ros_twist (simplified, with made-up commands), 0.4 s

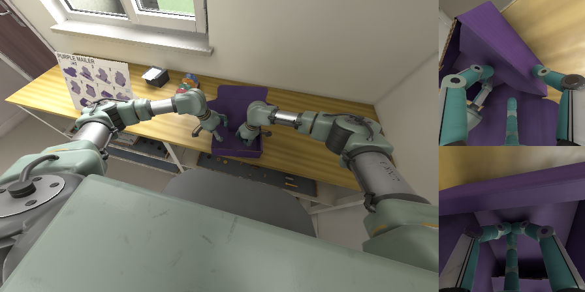R 528 1 13, 11 10 -99, -87 49 -4, 0, tips 0 -9 142, 5 3 142, -7 4 143. L 506 131 75, 21 -35 -91, 7 94 -34, 72, tips 0 45 147, 36 -21 146, -39 -22 146. Base. Head 15 59. Camera 88 18 660, 49 13 -86, 26 -97 0

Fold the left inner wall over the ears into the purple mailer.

right_twist: {linear: {x: 0.000, y: 0.000, z: 0.000}, angular: {x: 0.00, y: 0.00, z: 0.00}}
right_gripper: {position: 0.000}
right_thumb: {thumb_x: 0.000, thumb_y: 0.000, thumb_z: 0.000}
right_index: {index_x: 0.000, index_y: 0.000, index_z: 0.000}
right_middle: {middle_x: 0.000, middle_y: 0.000, middle_z: 0.000}
left_twist: {linear: {x: -0.012, y: 0.000, z: -0.013}, angular: {x: 0.35, y: -0.28, z: -0.03}}
left_gripper: {position: 0.075}
left_thumb: {thumb_x: 0.000, thumb_y: 0.000, thumb_z: 0.000}
left_index: {index_x: 0.003, index_y: -0.003, index_z: 0.001}
left_middle: {middle_x: 0.000, middle_y: 0.000, middle_z: 0.000}
cmd_vel: {linear: {x: 0.000, y: 0.000}, angular: {z: 0.000}}
head: {pan: 0.00, tilt: 0.00}
